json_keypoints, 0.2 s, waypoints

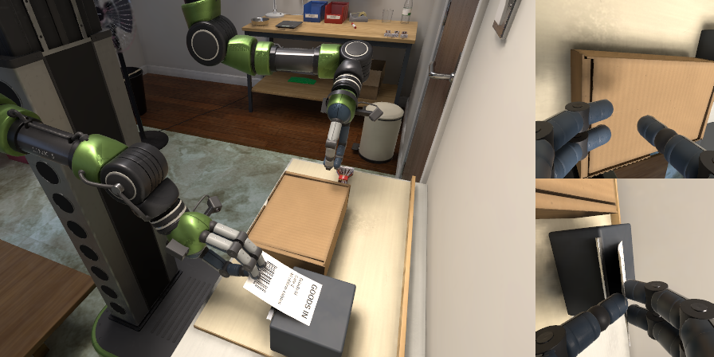R 433 -204 904, 94 0 -34, 34 -1 94, 0, tips 0 -6 144, 12 7 146, -12 7 146. L 487 102 930, 0 -47 -88, 0 -88 47, 20, tips 0 19 146, 12 -18 147, -12 -18 146. Base. Camera 584 -501 1333, -30 74 -60, 93 37 -2
{"right": {"points": [319.7, -203.7, 944.8, 429.3, -203.9, 894.9, 436.0, -204.0, 913.7], "thumb": [0.0, -6.2, 144.1], "index": [11.5, 6.6, 146.4], "middle": [-11.5, 6.6, 146.0]}, "left": {"points": [487.4, 158.4, 1036.1, 487.3, 84.6, 939.4, 487.3, 120.0, 920.7], "thumb": [0.0, 19.0, 145.6], "index": [11.5, -18.0, 146.9], "middle": [-11.5, -18.2, 146.4]}, "base": [0.0, 0.0, 0.000]}

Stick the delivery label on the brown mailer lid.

{"right": {"points": [315.8, -195.3, 985.4, 427.6, -195.5, 940.6, 433.5, -195.6, 959.7], "thumb": [0.0, 1.1, 140.9], "index": [11.5, 0.1, 143.5], "middle": [-11.5, -0.5, 143.4]}, "left": {"points": [488.4, 158.4, 1035.7, 488.3, 84.7, 938.9, 488.3, 120.0, 920.3], "thumb": [0.0, 18.9, 145.6], "index": [11.5, -18.3, 147.1], "middle": [-11.5, -17.6, 146.6]}, "base": [0.0, -0.1, 0.000]}
